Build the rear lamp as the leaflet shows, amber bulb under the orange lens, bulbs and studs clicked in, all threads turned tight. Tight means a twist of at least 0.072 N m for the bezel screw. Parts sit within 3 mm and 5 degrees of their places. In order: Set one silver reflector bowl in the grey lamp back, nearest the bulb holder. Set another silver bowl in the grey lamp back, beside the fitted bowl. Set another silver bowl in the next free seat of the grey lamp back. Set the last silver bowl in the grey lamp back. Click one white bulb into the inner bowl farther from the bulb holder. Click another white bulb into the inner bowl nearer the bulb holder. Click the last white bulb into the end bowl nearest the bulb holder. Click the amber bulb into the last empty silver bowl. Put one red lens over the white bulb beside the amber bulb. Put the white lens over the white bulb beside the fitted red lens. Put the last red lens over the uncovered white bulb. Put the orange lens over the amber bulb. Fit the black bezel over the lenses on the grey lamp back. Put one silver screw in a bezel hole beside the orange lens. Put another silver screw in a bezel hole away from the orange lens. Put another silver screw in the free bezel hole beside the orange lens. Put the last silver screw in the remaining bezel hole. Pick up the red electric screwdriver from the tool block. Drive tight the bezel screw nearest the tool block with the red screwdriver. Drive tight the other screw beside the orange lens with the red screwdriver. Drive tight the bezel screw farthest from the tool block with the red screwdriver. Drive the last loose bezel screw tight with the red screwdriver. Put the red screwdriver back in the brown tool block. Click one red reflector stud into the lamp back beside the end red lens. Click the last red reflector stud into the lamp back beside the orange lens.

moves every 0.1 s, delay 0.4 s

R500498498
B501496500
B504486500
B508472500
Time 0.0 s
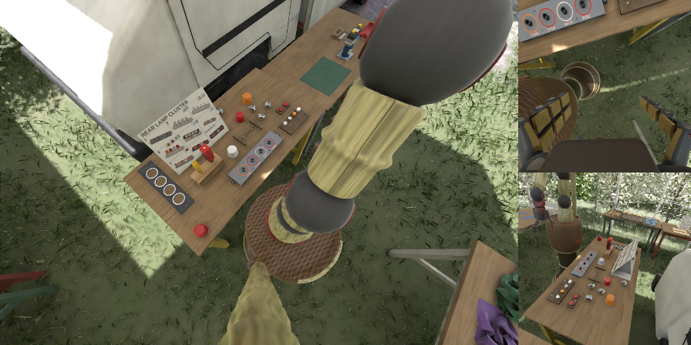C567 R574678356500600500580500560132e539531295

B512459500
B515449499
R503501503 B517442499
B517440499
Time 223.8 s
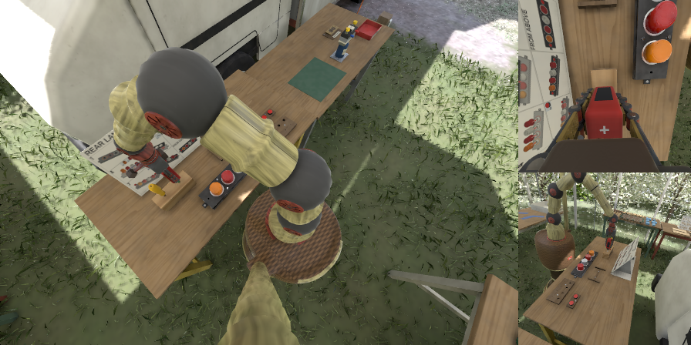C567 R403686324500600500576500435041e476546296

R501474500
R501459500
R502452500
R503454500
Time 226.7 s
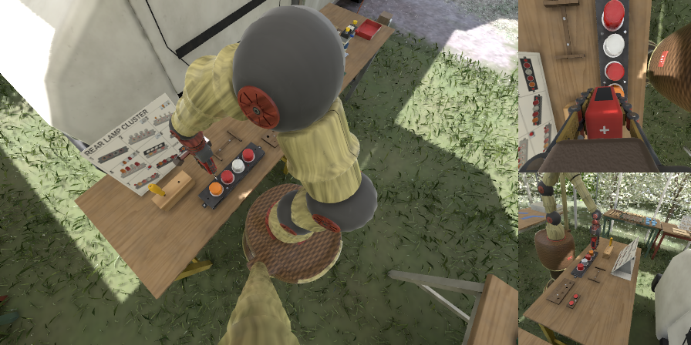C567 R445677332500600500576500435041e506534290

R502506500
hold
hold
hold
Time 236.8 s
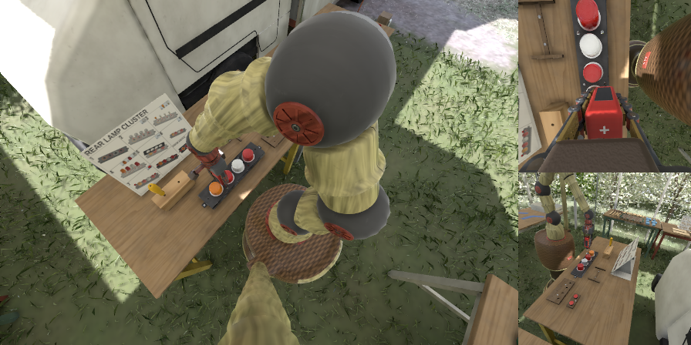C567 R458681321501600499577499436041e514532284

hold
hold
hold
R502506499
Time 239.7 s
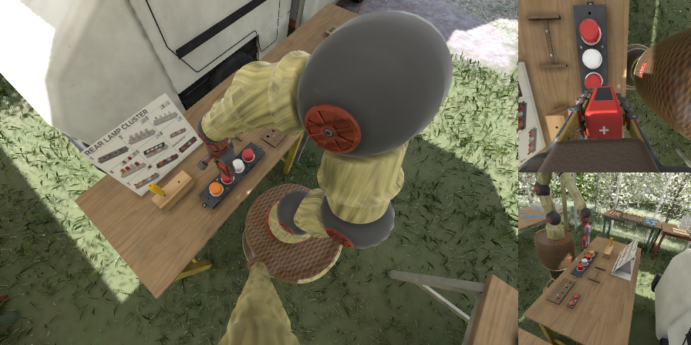C567 R467675329499600499578500437041e522530281

R515500523
R509501513
R504502505
R502502501501501500500
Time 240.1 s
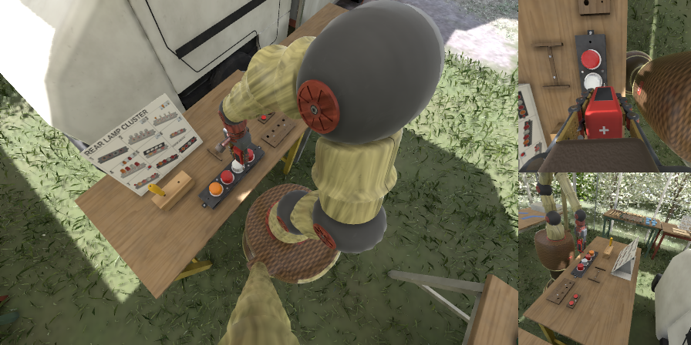C567 R480675344499600499577500436041e521530285

hold
R501498499500500500500
hold
hold
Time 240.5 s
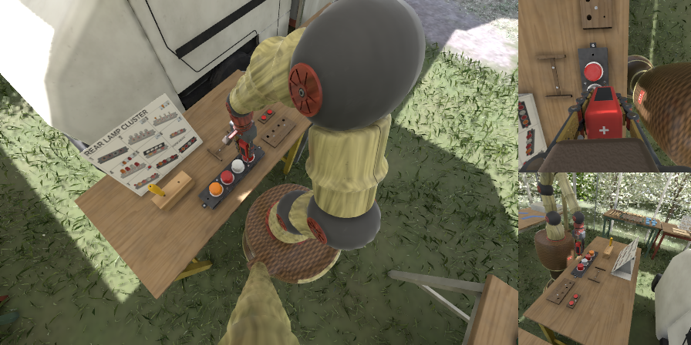C567 R484676351500600500577500436041e520531288

R501501500
R501504500
R501506500
R501505500
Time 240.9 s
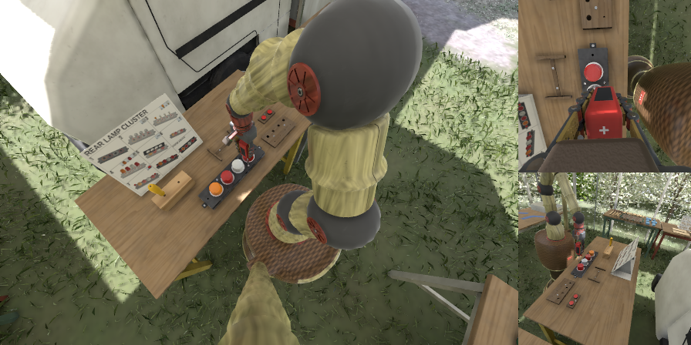C567 R484676351500600500576500436041e520531288

R501505499
R501505499
R501506499
R501507499
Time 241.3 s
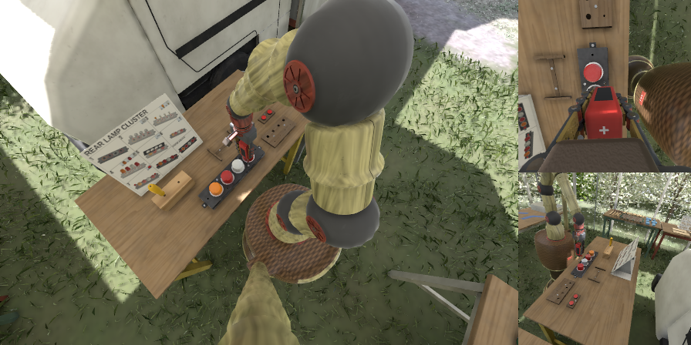C567 R484678351500600500576500436041e519532290

hold
R502507499
R502507499
hold
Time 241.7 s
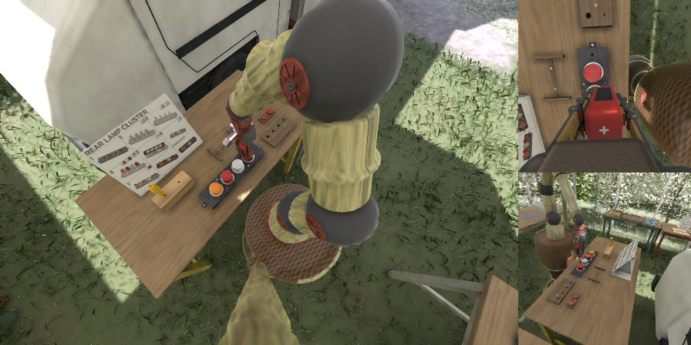C567 R484679352500600500576500436041e518532292

hold
hold
hold
hold
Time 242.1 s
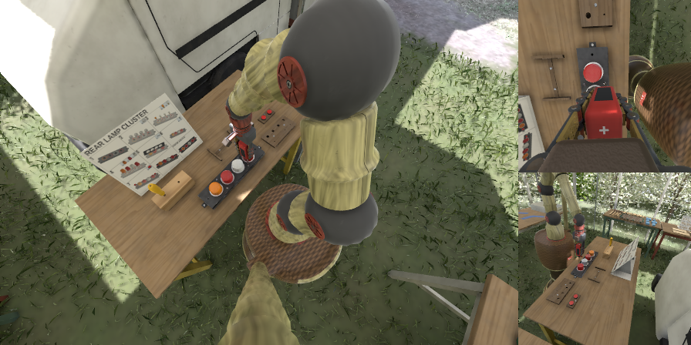C567 R483680352501600499576499436041e517532293

hold
hold
R502507498
hold
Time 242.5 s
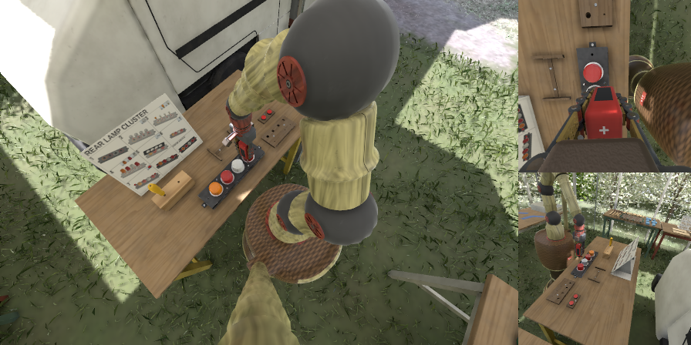C567 R483680352501600499576499436041e517532293

hold
hold
hold
hold
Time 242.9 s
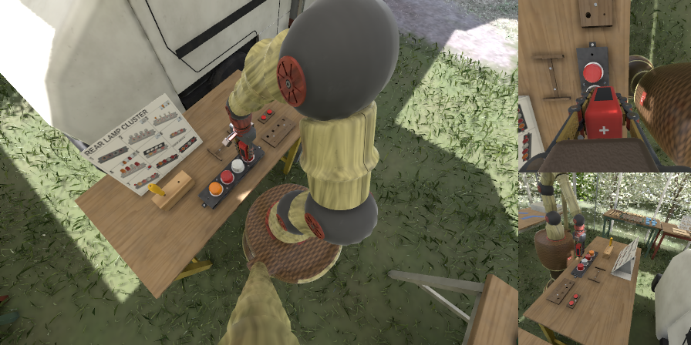C567 R483680352501600499576499436041e517532293

hold
R502506499
hold
hold
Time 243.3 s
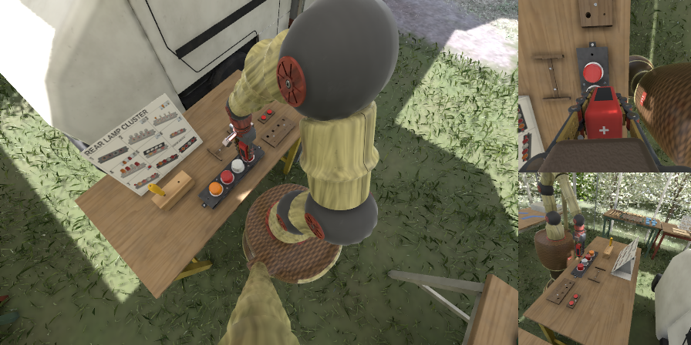C567 R483680352501600500576499436041e517532293

R502506498
hold
hold
R502506499
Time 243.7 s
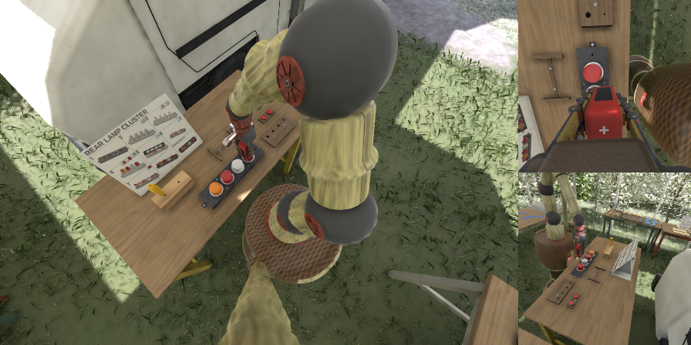C567 R483680352501600499577499436041e517532293

hold
hold
hold
R502505498
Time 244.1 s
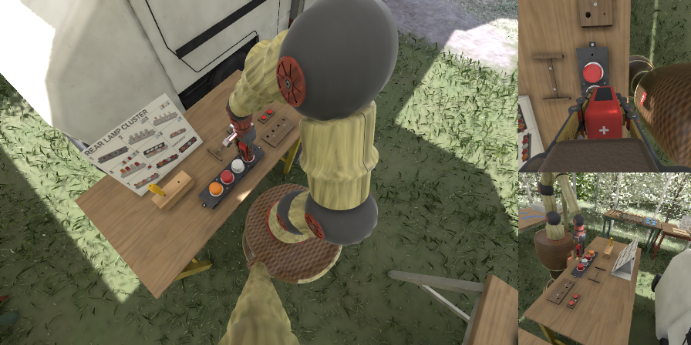C567 R484681352500600500576499436041e517532293

hold
hold
hold
hold
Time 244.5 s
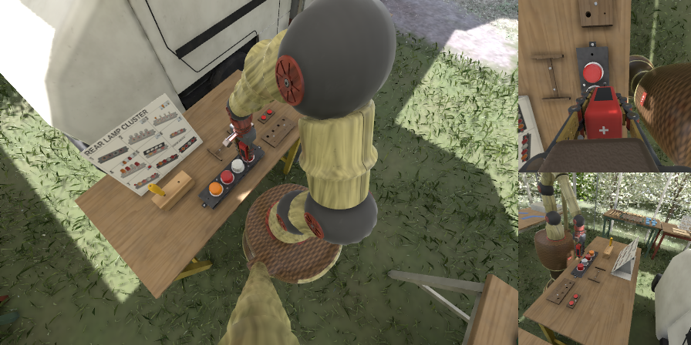C567 R484681352500600499577499436041e517532293

R501506498
hold
hold
hold
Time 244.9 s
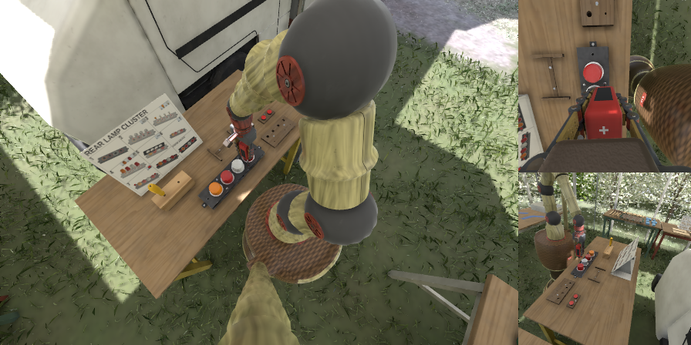C567 R484681352500600499578500437041e517532293

hold
hold
hold
hold
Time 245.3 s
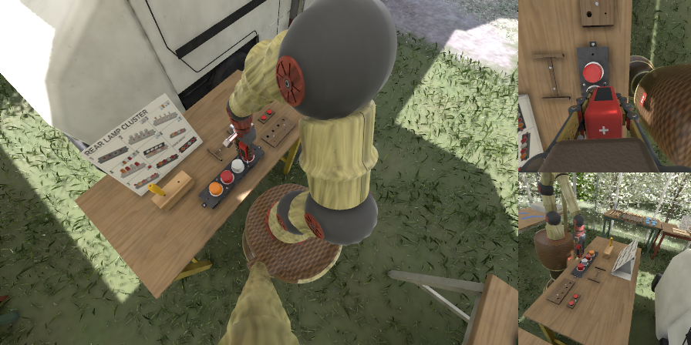C567 R483681352500600500577500437041e517533293

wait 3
R502503499
R501500499
R501499499501500501500
R501496499501499501500
R501489499
R500482501
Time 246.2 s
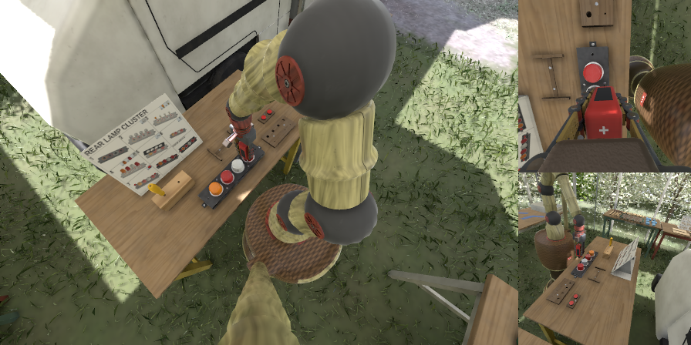C567 R483681352501600500577499436041e517532293

R496481505
R489487509
R479493518499501500500
R473497523
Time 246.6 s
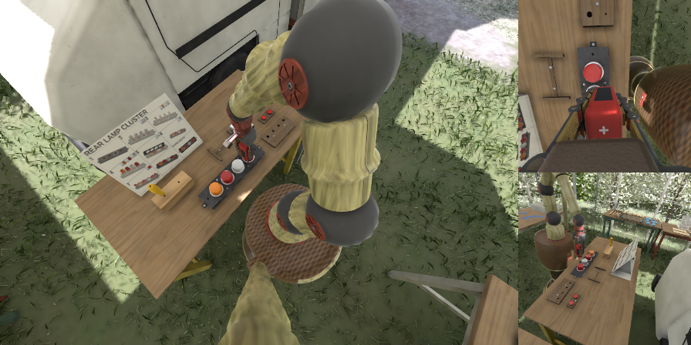C567 R484680351500600500578500437041e519532291

R475499522500501500500
R482499516
R491500507
R498502501
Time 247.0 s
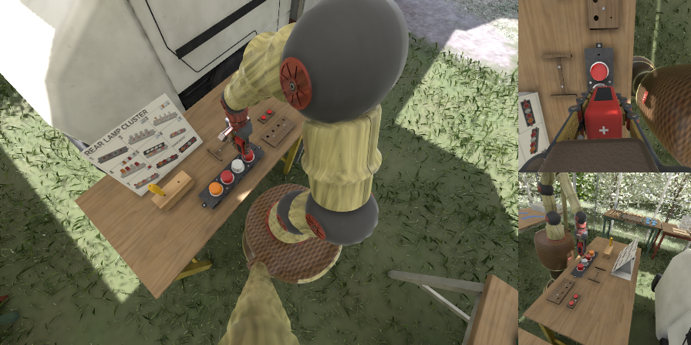C567 R478674356500600500577500437041e517531293

R501502500
hold
hold
hold
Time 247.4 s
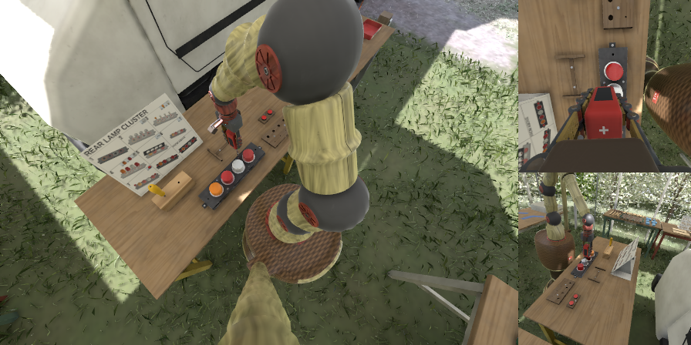C567 R471675362501600500577499436041e513533298

R501501499
R501504499
R501505499
R501505500
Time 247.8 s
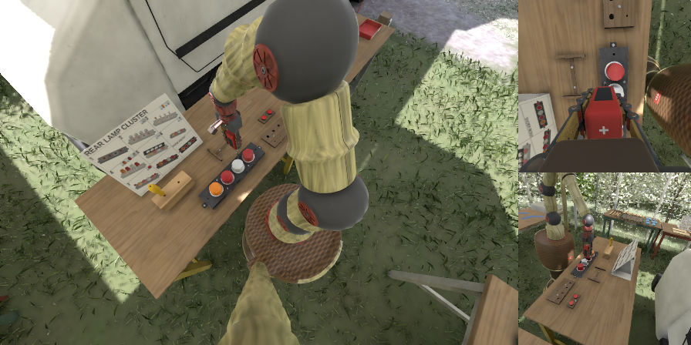C567 R470676362500600500577500436041e512534300

R501505500
R501505500
R501505500
R502507500
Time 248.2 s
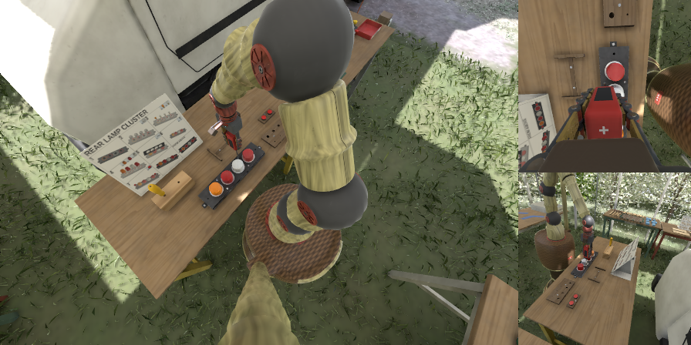C567 R470678362500600500577500436041e511534301

hold
hold
R501507499
hold
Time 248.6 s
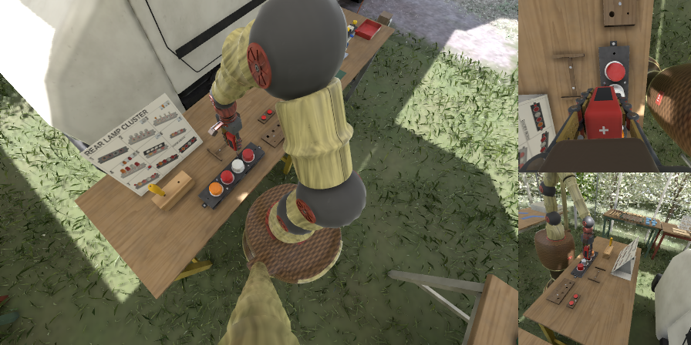C567 R470680363500600500577500436041e510535303

hold
hold
hold
hold
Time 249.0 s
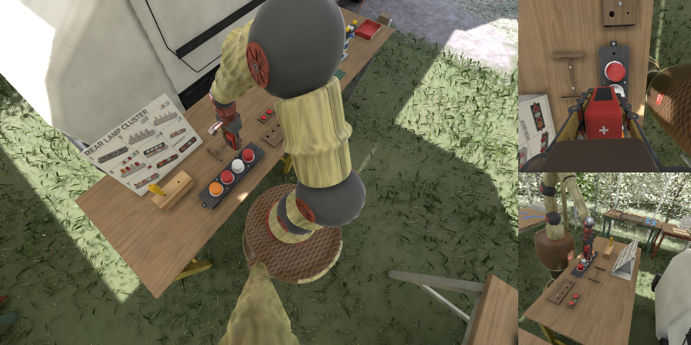C567 R470680363501600499577499436041e509535304

hold
R502506499
hold
hold
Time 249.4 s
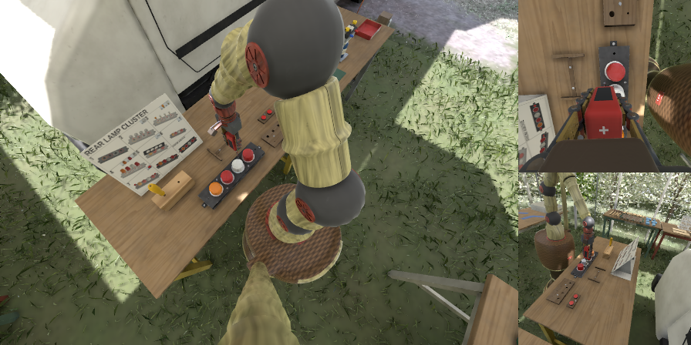C567 R469680363501600499577499436041e509535304

R502506499
hold
hold
hold
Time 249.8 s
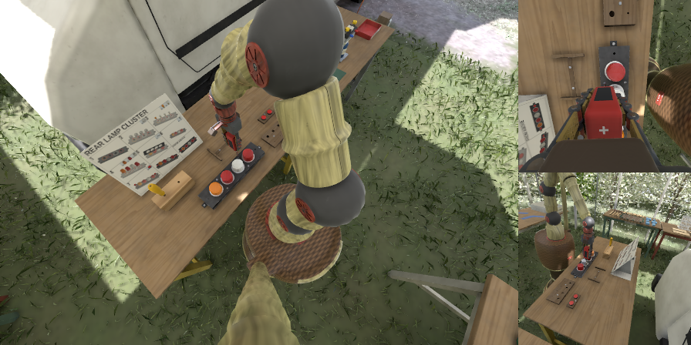C567 R470680363501600499577499436041e509535304

hold
R502506499
hold
hold
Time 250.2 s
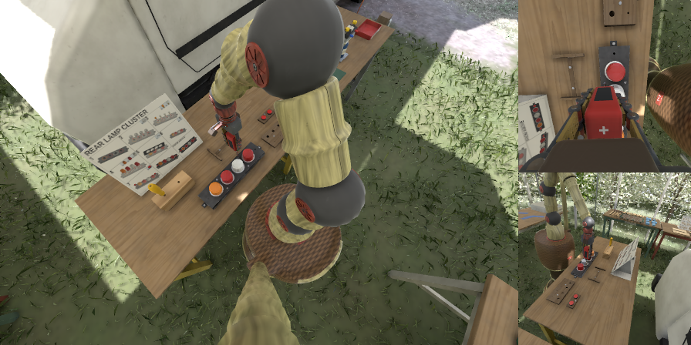C567 R470680363501600499577499436041e509536304

hold
hold
hold
hold
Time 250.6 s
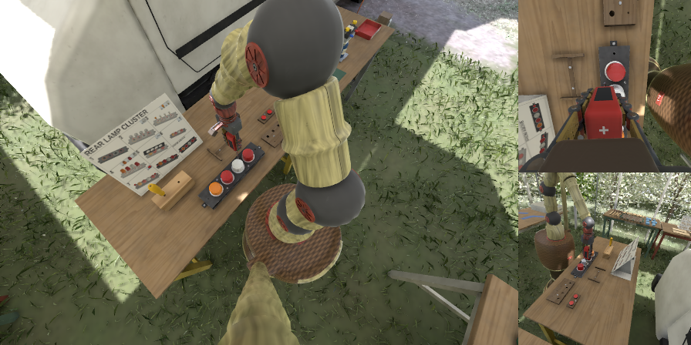C567 R470681363501600499577499436041e509536304

R502505499
hold
R502505499
hold
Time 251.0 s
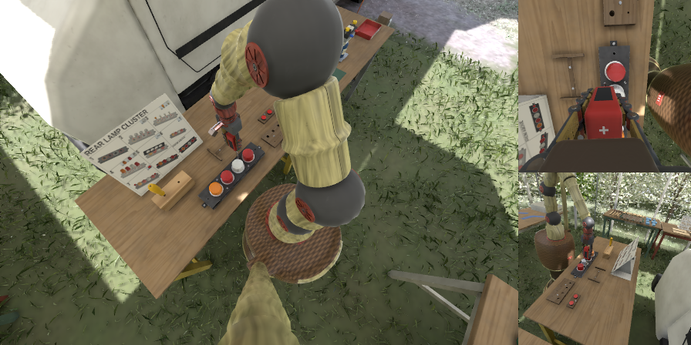C567 R470681363501600499577499436041e509536304

hold
R502506499
hold
hold
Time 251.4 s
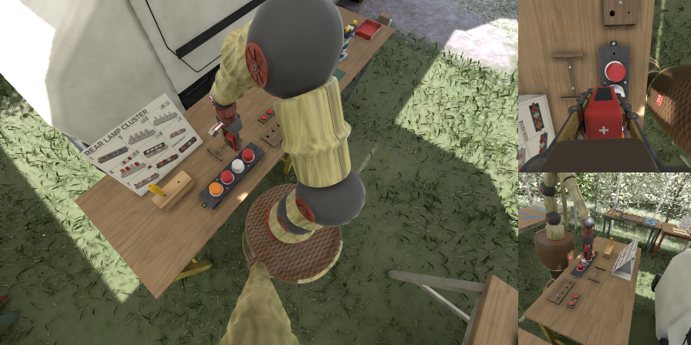C567 R470681363500600499577499436041e509536304

hold
hold
hold
R501507499
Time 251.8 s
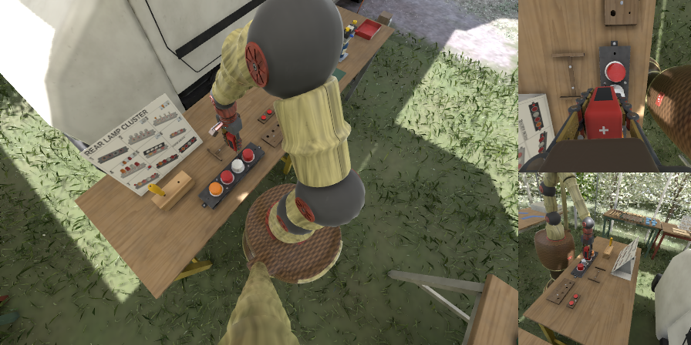C567 R470681363500600499578499437041e509536304

hold
hold
hold
hold
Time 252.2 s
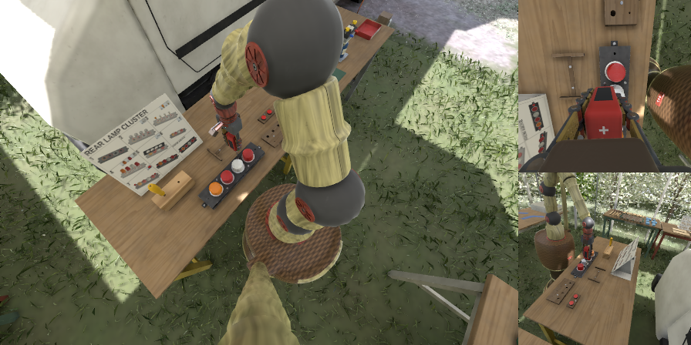C567 R470681363500600499578499437041e509536304

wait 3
R502503499
R502500499
R501499499501500501500
R501496499501499501500
R501485499
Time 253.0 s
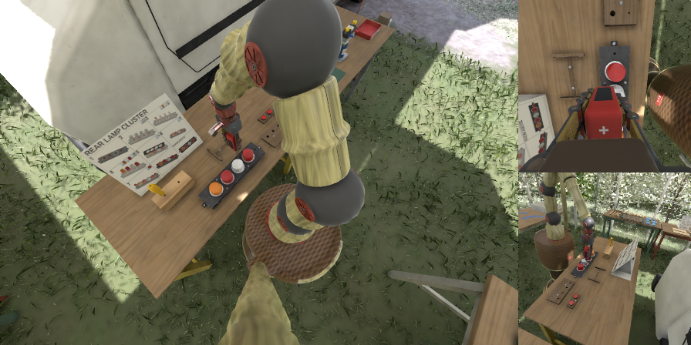C567 R469681363501600499577499437041e509536304

R498472498
R488462492
R477462485
R464468480
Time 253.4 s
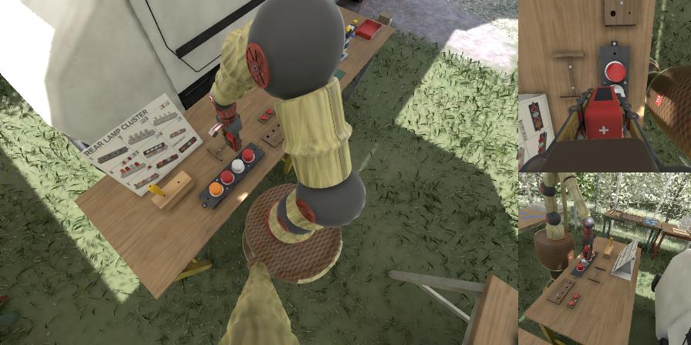C567 R470681362501600500578499437041e510535302

R456479475
R452489473499501500500
R452494472
R452497472
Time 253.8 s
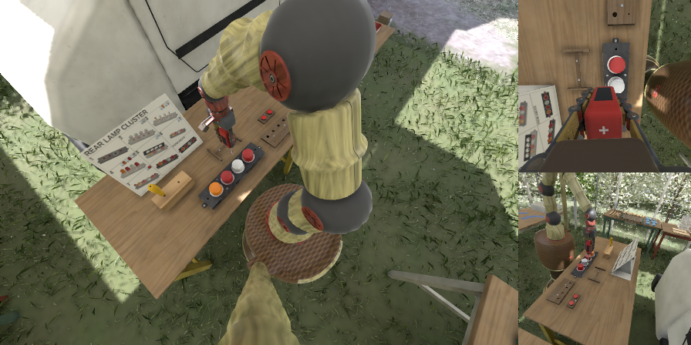C567 R463666359500600501578501437041e513532295

R452497472
R452498472
R452499472500501501500
R452500472
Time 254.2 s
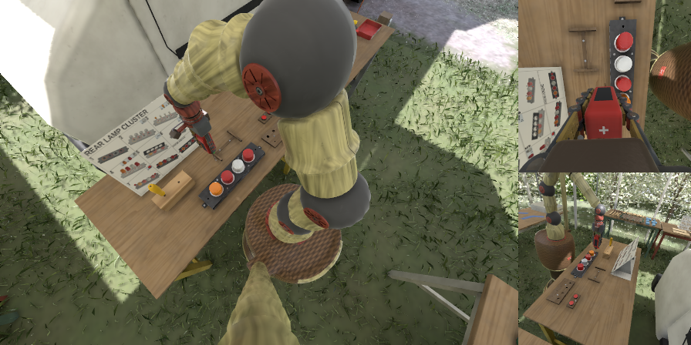C567 R443662347501600500577500437041e509531292

R452500473
R456502475
R462504478
R474506485
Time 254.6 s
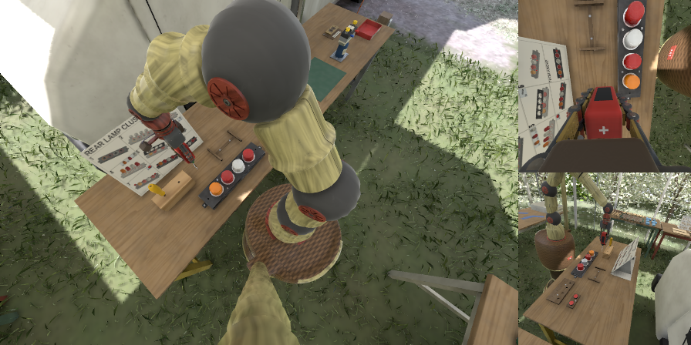C567 R423662336501600501577500436041e499533292

R485506491
R495505496
R500503499
hold
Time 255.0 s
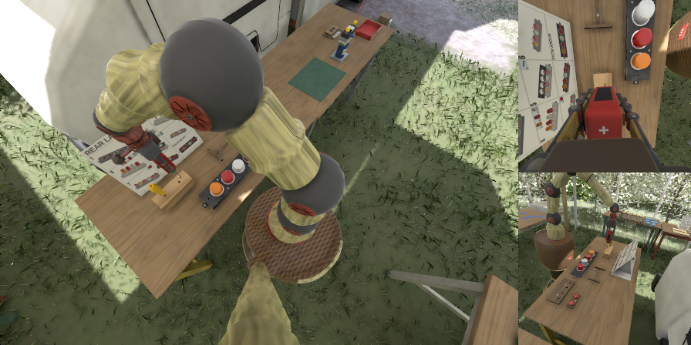C567 R405664326501600501577500436041e488537292

hold
R501498500
hold
hold
